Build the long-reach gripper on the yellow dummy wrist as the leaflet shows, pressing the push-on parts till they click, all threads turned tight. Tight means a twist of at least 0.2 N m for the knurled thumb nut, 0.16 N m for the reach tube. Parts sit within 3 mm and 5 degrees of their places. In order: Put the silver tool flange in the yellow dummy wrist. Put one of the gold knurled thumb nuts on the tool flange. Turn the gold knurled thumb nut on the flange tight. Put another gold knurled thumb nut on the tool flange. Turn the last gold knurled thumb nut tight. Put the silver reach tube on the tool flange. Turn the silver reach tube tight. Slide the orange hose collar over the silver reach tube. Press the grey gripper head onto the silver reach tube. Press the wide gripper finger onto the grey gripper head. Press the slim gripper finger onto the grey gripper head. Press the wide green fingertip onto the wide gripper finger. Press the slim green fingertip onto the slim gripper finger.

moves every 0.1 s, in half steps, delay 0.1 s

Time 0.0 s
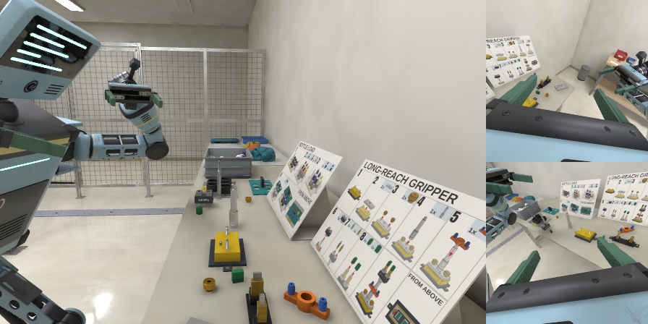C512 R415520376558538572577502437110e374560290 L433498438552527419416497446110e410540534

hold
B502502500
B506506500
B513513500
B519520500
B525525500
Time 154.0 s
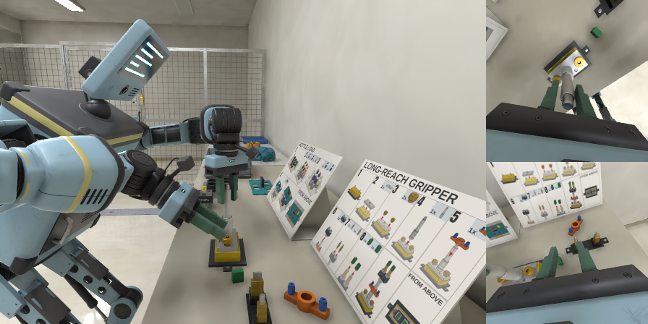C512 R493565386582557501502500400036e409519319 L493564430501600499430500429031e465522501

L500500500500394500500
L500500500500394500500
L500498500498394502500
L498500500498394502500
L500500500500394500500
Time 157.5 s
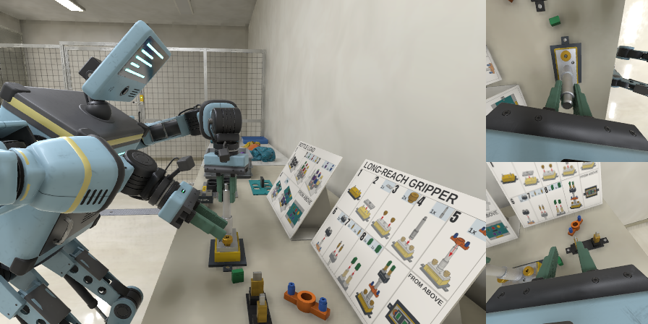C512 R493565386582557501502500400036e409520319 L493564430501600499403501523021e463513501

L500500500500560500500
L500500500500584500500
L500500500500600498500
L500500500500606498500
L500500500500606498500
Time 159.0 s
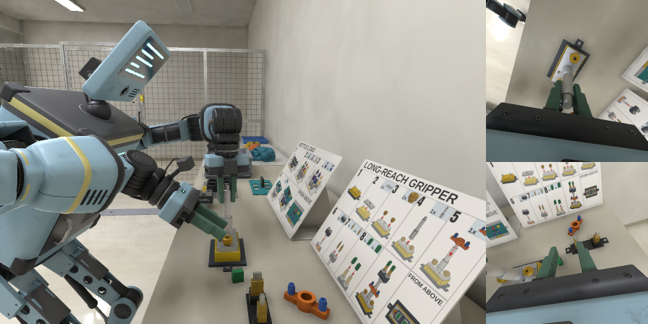C512 R493565386582557501502500400036e409520319 L493564430500600499597500525021e465519501

L500500502500606498500
L502500502500606498500
L502500502500606498500
L502500502500606498500
L502500502500606498500
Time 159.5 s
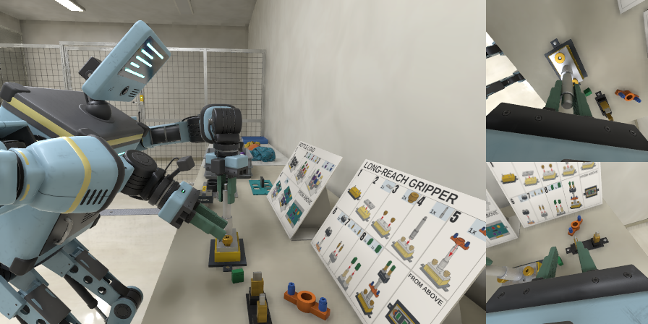C512 R493565386582557501502500400036e409520319 L493564430500600499575499433021e465521501

L502500502500606498500
L502500500500606498500
L502500500500606498500
L502500500498606498500
L502500500498606498500
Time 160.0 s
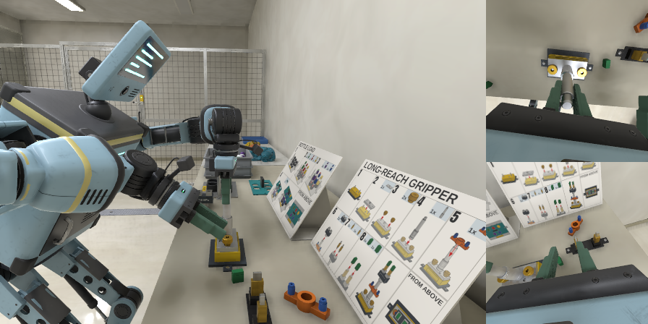C512 R493565386582557501502500400036e409520319 L493564430500600500486500401021e465522501

L502500500498606498500
L502500500498596498500
L502500500500574498500
L502500498500546498500
L502500500498520498500
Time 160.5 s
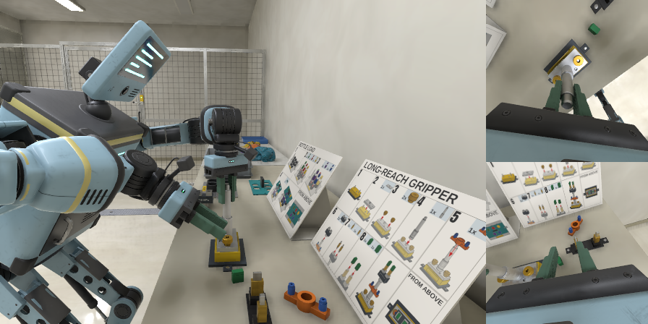C512 R493565386582557501502500400036e409520319 L493565430500600500418500443021e465523501

hold
hold
L502500498500500500500
hold
hold
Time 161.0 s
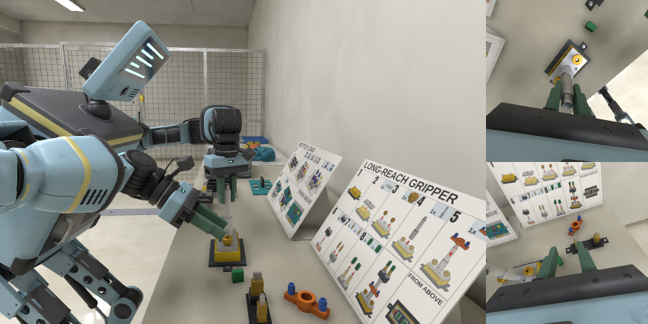C512 R493565386582557501502500400036e409520319 L493565430500600499415500447021e465523501

hold
L502500500500500498510
hold
hold
hold
L498500500500488500500
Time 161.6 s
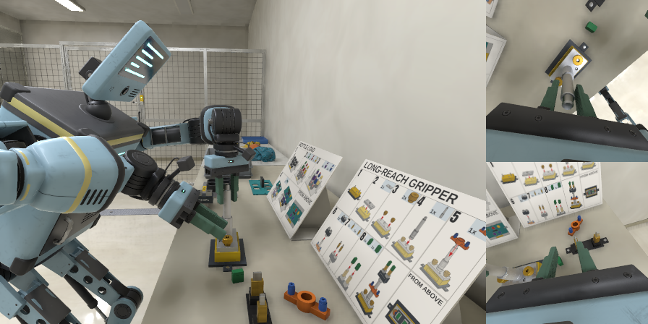C512 R493565386582557501502500400036e409520319 L493565430501600500415501447031e465523501

L498500500500468502500
L500500500498440502500
L500500500498414500500e502488502
L500500500500400500500
L500500500500396502500
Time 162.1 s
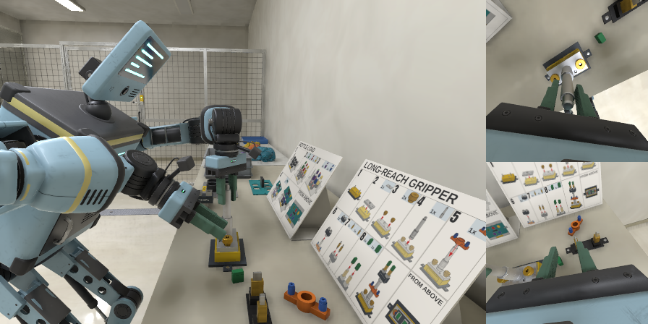C512 R493565386582557501502500400036e409520319 L493565430501600499444500417031e465522501

L500500498500394502500
L500500500500394500500
L500500500500394500500
L500500500498394500500
L500500500498394500500
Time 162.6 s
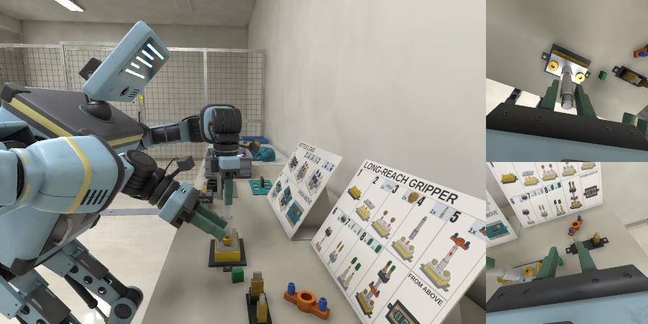C512 R493565386582557501502500400036e409520319 L493565430501600499537499407031e465520501

L500500500500394502500
L500500500500394502500
L500500500500394500500
L500500500500394500500
L500500500500394500500
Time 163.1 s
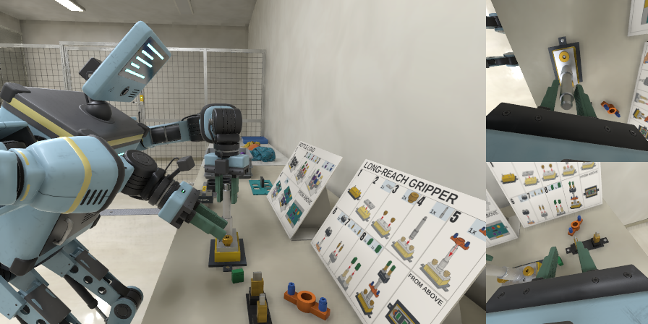C512 R493565386582557501502500400036e409520319 L493565430501600499599499488031e465519501

L500500500498394500500
L500500500498394500500
L500500500500394502500
L500500500500394502500
L500500500500394500500
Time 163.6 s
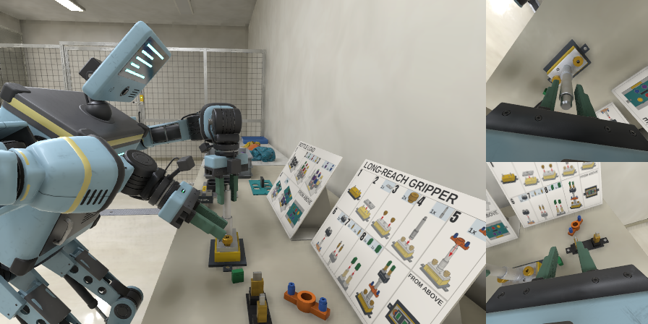C512 R493565386582557501502500400036e409520319 L493565430501600499572500569031e465518501

L500500500500394500500
L500500500500394500500
L500500500500394500500
L500500500500406500500
L498500500500426502500
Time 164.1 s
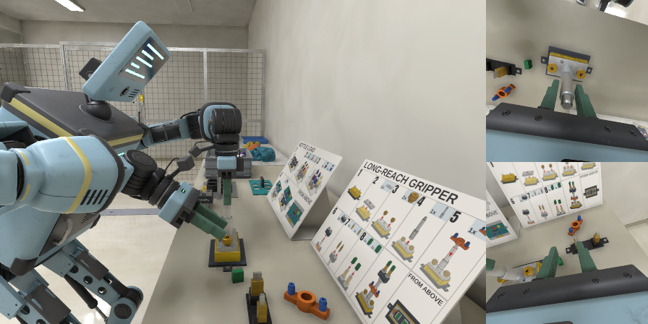C512 R493565386582557501502500400036e409520319 L493565430501600499473501596031e464516501

L500500500500452502500
L500500500500480500500
hold
L500500500500500500500
L500500500500500500469
